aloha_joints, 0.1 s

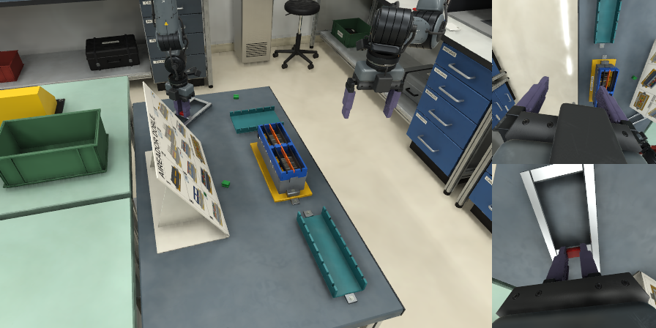R joints 2 80 -92 86 0 -6 123, 41 -566 879, -1 1 -100, 54 84 0, 25. L joints 25 -10 -42 87 22 -114 21, 461 -52 1154, 0 0 -100, 0 -100 0, 94. Torso joints 697. Base. Camera 1167 -388 1631, -74 4 -67, 5 100 1
[0.435, -0.181, -0.727, 1.527, 0.391, -1.998, 0.372, 1.00, 0.030, 1.399, -1.599, 1.504, -0.007, -0.097, 2.153, 0.26, 0.697, 0.000, 0.000, 0.000]

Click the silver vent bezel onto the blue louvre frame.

[0.435, -0.181, -0.727, 1.526, 0.391, -1.998, 0.372, 1.00, 0.025, 1.491, -1.592, 1.612, -0.010, -0.113, 2.150, 0.00, 0.697, 0.000, 0.000, 0.000]
